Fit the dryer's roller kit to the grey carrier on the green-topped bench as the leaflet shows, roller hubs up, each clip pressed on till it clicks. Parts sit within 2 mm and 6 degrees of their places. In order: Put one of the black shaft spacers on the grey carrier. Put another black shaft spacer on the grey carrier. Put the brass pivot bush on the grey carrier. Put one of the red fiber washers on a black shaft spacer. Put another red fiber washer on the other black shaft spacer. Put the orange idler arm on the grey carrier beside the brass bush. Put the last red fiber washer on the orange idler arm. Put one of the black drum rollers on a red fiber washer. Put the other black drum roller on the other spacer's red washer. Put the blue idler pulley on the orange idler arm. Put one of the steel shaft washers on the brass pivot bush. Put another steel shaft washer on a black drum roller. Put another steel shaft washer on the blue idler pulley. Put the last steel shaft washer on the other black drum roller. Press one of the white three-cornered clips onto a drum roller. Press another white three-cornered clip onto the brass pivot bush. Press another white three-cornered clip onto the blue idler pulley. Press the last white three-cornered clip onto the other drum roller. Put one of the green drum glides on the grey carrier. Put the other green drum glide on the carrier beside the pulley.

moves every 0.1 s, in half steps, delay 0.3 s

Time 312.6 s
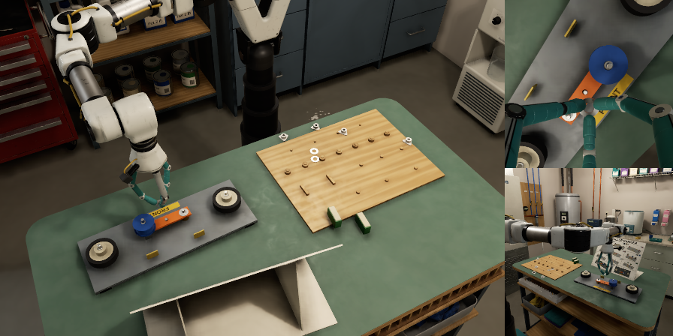C547 R432740440501600500445500583012t500489699i511507699m489507700e385663517

R397496431
R415496443
R435496457
R459496475
hold
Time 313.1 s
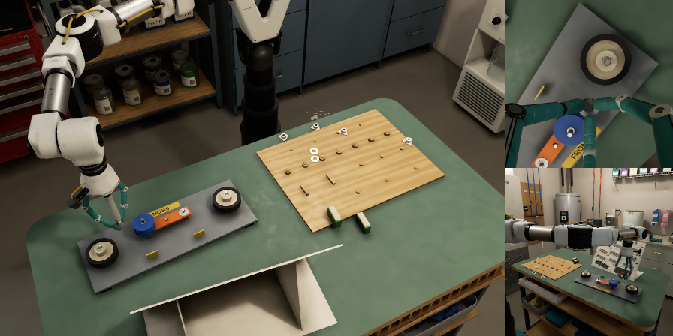C547 R406740422501600500445500583012t500489699i511507699m489507700e391663510

hold
hold
R503496504499500502500
hold
R503500504
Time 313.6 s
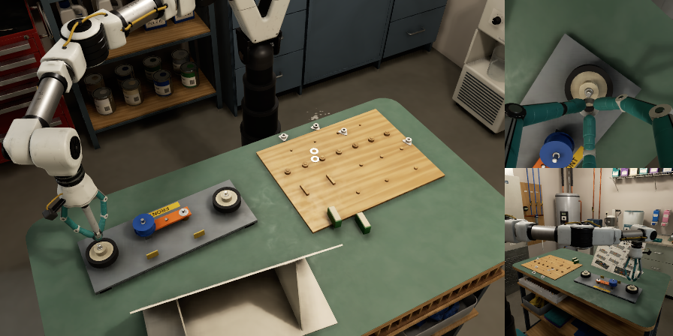C547 R399740417500600500445501583012t500489699i511507699m489507700e394663508

R500508500
R497518496
R497526494
R498528495
R501526498
